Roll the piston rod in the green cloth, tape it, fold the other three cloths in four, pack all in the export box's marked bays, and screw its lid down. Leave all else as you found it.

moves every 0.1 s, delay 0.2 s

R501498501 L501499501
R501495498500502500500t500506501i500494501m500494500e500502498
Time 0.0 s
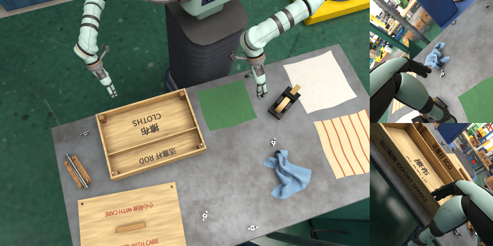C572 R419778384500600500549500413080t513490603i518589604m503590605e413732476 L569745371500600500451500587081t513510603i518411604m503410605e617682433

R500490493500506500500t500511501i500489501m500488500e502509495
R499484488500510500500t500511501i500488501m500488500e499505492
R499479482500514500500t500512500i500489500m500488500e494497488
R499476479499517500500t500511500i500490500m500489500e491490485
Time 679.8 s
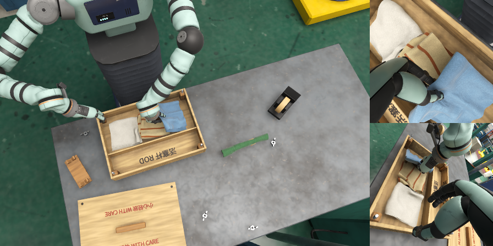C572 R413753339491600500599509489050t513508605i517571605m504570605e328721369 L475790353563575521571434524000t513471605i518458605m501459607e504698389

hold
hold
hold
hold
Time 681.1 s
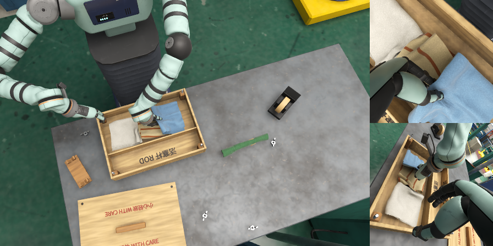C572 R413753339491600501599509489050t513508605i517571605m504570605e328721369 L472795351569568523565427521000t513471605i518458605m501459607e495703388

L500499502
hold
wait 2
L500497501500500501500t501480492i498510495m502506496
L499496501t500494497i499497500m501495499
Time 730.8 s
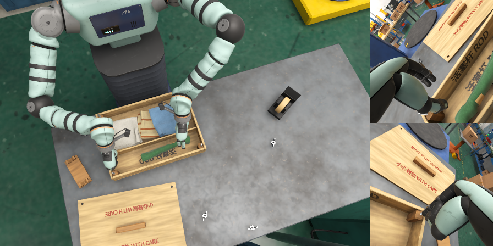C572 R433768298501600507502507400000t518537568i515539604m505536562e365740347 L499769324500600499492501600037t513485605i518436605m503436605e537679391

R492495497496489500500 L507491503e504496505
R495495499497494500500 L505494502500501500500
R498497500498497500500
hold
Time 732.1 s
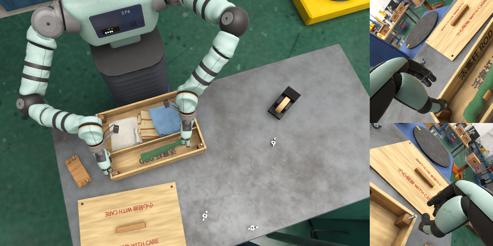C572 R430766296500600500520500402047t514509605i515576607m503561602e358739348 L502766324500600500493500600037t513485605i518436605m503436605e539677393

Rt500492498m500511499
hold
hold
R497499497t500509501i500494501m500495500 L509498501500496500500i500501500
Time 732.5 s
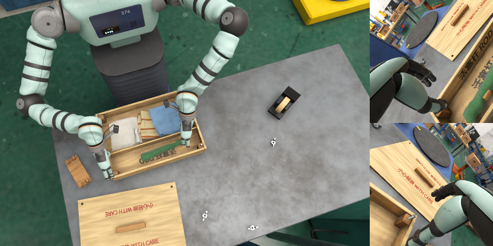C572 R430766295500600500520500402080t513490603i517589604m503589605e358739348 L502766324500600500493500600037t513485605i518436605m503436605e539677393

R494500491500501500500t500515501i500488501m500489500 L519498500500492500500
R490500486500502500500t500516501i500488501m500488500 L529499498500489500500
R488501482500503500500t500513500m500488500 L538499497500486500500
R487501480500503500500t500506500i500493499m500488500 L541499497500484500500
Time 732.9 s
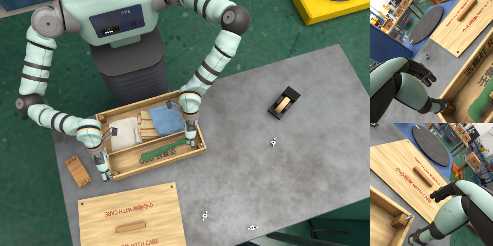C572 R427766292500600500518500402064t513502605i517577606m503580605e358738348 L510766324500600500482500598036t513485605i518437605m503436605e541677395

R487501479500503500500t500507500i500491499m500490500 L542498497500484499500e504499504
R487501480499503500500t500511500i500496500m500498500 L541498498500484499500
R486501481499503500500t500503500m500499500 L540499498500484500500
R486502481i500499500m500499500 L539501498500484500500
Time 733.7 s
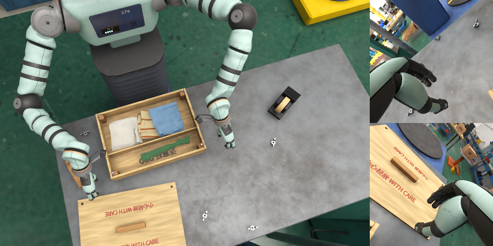C572 R416769273500600501510501401035t513518604i517564605m503566605e359735346 L545768321500600500438499579036t513485605i518437605m503436605e547681400

R488504484t500496500 L533507501499485499500
R488504484500502500500 L533507502500484499500
R489504484499503500500 L533507502500484500500
R489505484499503500500 L533506501500484500500
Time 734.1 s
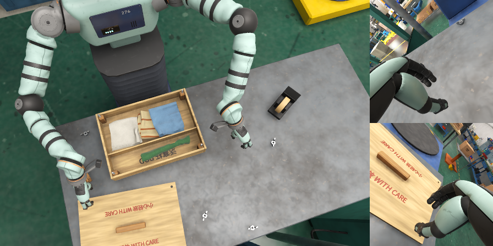C572 R411772265500600501507501400041t513513604i517566605m503567605e361734345 L560771321500600500421500562036t513485605i518437605m503436605e548686399

R489504485 L532506501500485499500
R491502488500502501500 L524505501500489499500
R494501493 L514502501499493499500
L507499501e496503496
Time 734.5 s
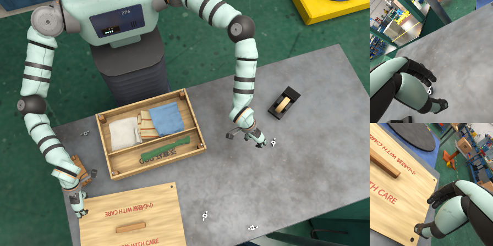C572 R407774258500600500503500400042t513512604i517566605m503567605e364732343 L574774321500600501410499543036t513485605i518437605m503436605e547692397

L501498502500499500500
hold
L499498501
B501500501
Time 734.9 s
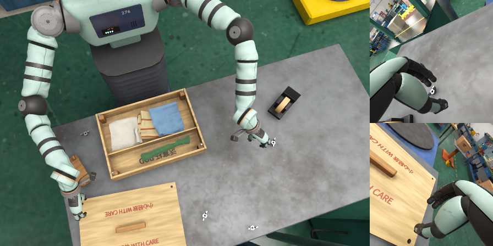C572 R406775257500600500502500400042t513512604i517566605m503567605e365732343 L575775322500600500409500540036t513485605i518437605m503436605e546692396

B509501510
B522503526
R502500498500500500500 B534504540
B540505546
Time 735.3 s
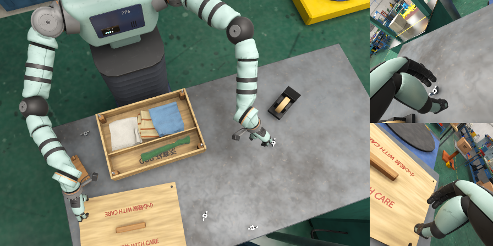C572 R414774254500600500506500400042t513512604i517566605m503567605e371732337 L580773324501600500407501537036t513485605i518437605m503436605e550693396

B538505543
B528504532
B513502516
hold
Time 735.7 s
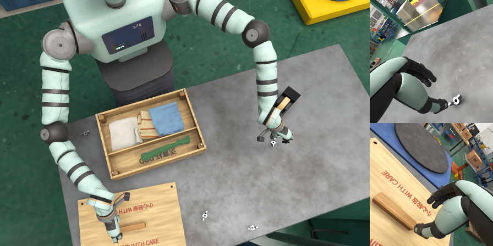C572 R447776235499600501518501402042t513512604i517566605m503567605e390732316 L604777326499600501403499525036t513485605i518437605m503436605e561693397

R492492510
hold
hold
hold
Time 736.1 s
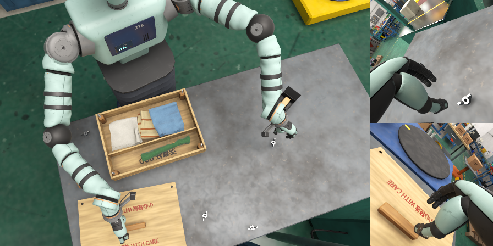C572 R446773239500600499519499402042t513512604i517566605m503567605e391732315 L602773331500600499403501525036t513485605i518437605m503436605e562692398

hold
hold
hold
hold
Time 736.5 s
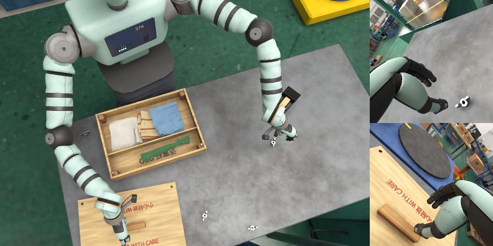C572 R448775236500600500519500402042t513512604i517566605m503567605e392732315 L604775328500600500403500525036t513485605i518437605m503436605e562693397

R498502502 L498502502
R500508500 L500510500
R501513500 L500516500
R500515500 L500520501
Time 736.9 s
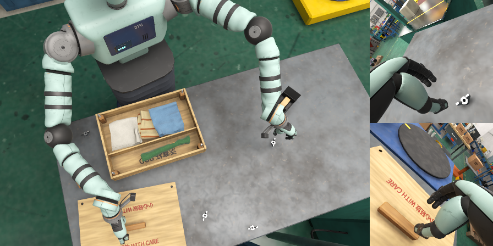C572 R447777237500600500519500402042t513512604i517566605m503567605e392733315 L603778329500600500403500525036t513485605i518437605m503436605e562694397

R500516501 L499520502
R499516503 L498520503
R499516503 L498520503
R499515501 L499519501
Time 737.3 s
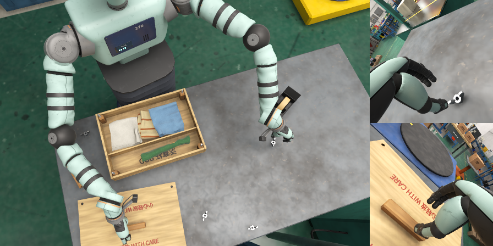C572 R447784237500600500519500402042t513512604i517566605m503567605e393735316 L603786329500600500403500525036t513485605i518437605m503436605e561701395

R499511501 L500514501
R500507501 L499509501
hold
L499499502
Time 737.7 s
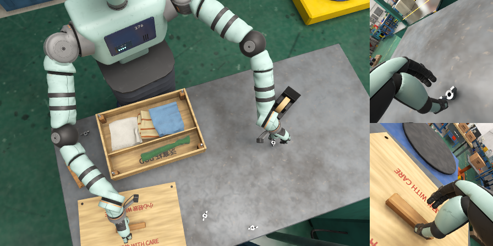C572 R447790237500600500519500402042t513512604i517566605m503567605e395737317 L603793329500600500403500525036t513485605i518437605m503436605e560707393

hold
R499498502
hold
R500501501 L499501501
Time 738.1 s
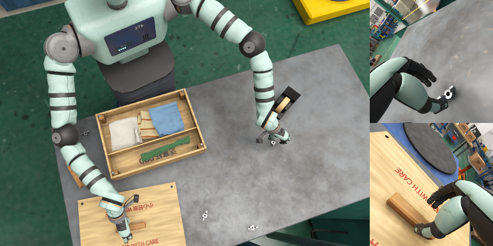C572 R447790237500600500519500402042t513512604i517566605m503567605e395737317 L603794329500600500403500525036t513485605i518437605m503436605e560707393

R500504501 L499504501
R501507501 L499506500
R501509502 L499508500
R501510502 L499509501
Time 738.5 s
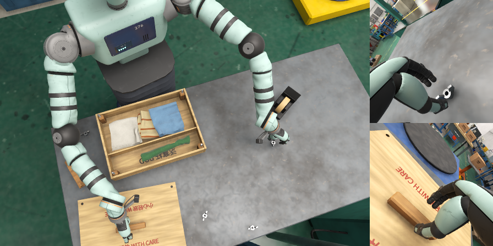C572 R448792237500600500519500402042t513512604i517566605m503567605e396738318 L603796329500600500403500525036t513485605i518437605m503436605e559709393

R500511501 L499509501
R499510501 L499509501
R499509502 L499509502
R500507502 L499506502
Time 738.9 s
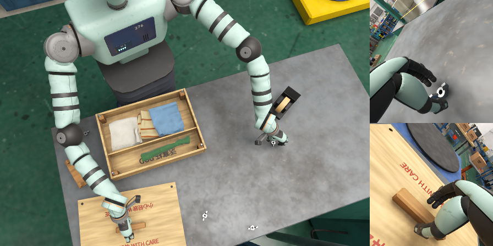C572 R448798237500600500519500402042t513512604i517566605m503567605e399739318 L603801328500600500403500525036t513485605i518437605m503436605e557714392

R500504502 L499502501
L499500501
L499499502
hold
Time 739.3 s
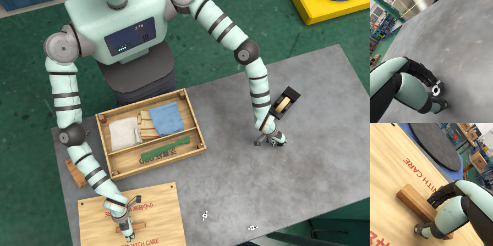C572 R448801237500600500519500402042t513512604i517566605m503567605e400740319 L603803329500600500403500525036t513485605i518437605m503436605e556716392

R499498501
hold
hold
hold
hold
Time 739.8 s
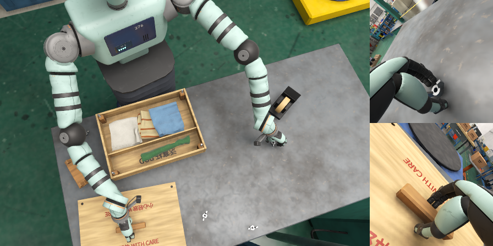C572 R448801237500600500519500402042t513512604i517566605m503567605e400740319 L603803329500600500403500525036t513485605i518437605m503436605e556716392

hold
R500497502
hold
R499498502
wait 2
Lt500494500i500505500m500505500
hold
Li500505500m500505500
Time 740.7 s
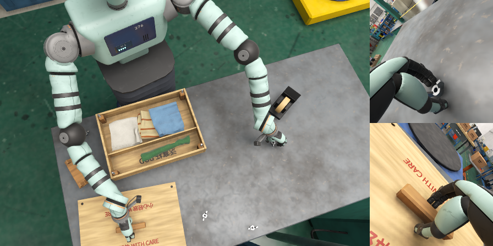C572 R448800237500600500519500402042t513512604i517566605m503567605e400740319 L603803329500600500403500525035t513485605i518437605m503437605e556716392

Lt500494500i500505500m500505500
Lt500494500i500505500m500505500
Li500505500m500505500
Lt500494500i500505500m500505500
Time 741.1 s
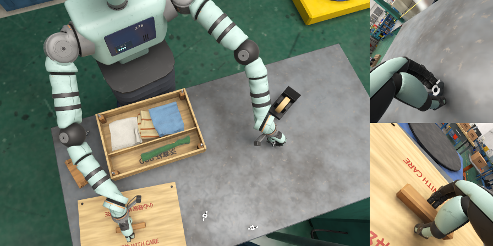C572 R448800237500600500519500402042t513512604i517566605m503567605e400740319 L603803329500600500403500525021t513477605i518444605m503443605e556716392

Lt500494500i500505500m500505500
Lt500496500i500503500m500505500
Lt500500499i500500499m500505500
Lt500497499i500502500m500501500
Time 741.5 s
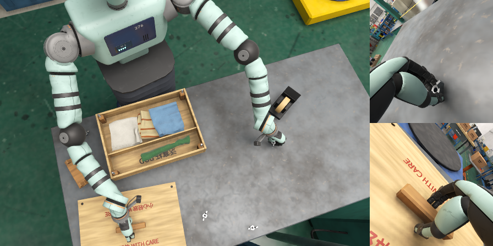C572 R448800237500600500519500402042t513512604i517566605m503567605e400740319 L603803329500600500403500525013t512474605i518447606m503449606e556716392

Lt501489497i500506498m500502499
Lt501483495i500510497m500503498
hold
hold
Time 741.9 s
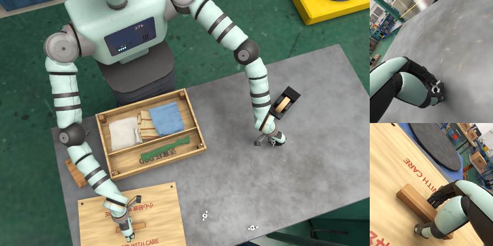C572 R448800237500600500519500402042t513512604i517566605m503567605e400740319 L603803329500600500403500525011t512472605i518448605m503450606e556716392

Lt502486496m501504498
Lm501505498
Lt503485495i499509497
hold
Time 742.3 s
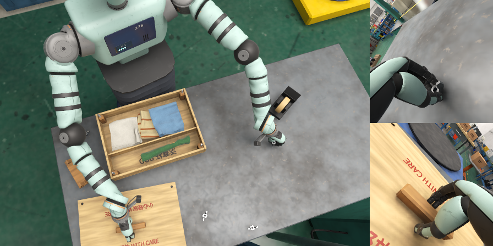C572 R448800237500600500519500402042t513512604i517566605m503567605e400740319 L603803329500600500403500525010t512472605i519449605m503449605e556716392

Rt500505500i500495500m500496500 Li499510497
Lt502484495
Rt500505500m500496500
Rt500504500i500495500m500496500 Li498511496m500506497
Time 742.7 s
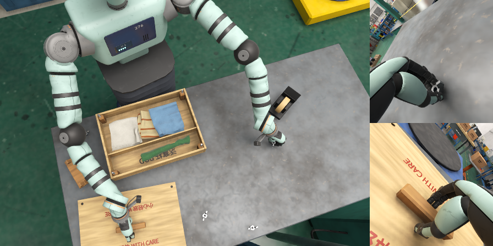C572 R448800237500600500519500402034t513516604i517562605m503564605e400740319 L603803329500600500403500525010t512471605i519448606m504449606e556716392

Rt500504500i500495500m500496500 Lt503484494
Rm500496500
Rt500503500i500495500m500496500 Lt503483494i499512496
Rt500503500i500495500m500496500
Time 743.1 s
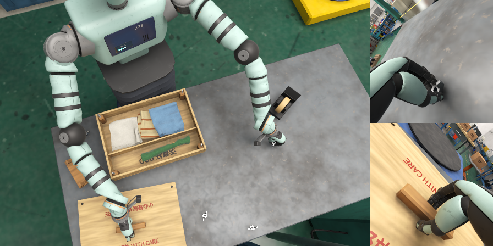C572 R448800237500600500519500402027t513519604i517558605m503560605e400740319 L603803329500600500403500525010t513472605i517448606m503450605e556716392

Rt500504500m500496500 Lt502482494
Ri500501500m500496500
Rt500504500m500496500
Rt500504500m500501500
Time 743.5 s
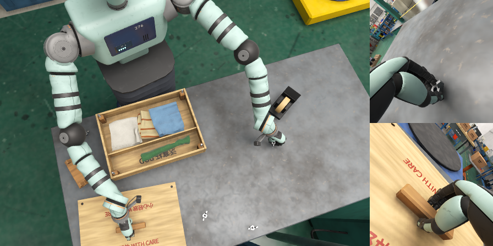C572 R448800237500600500519500402020t513523604i517556606m503556605e400740319 L603803329500600500403500525010t513471605i517448606m503450605e556716392

Rt500505499i500494499m500498499
Rt501517494i500485496m500493497
Rt503528487i499478491m501488495
Rt504530485i499477490m501488495
Rt504531485m501488495
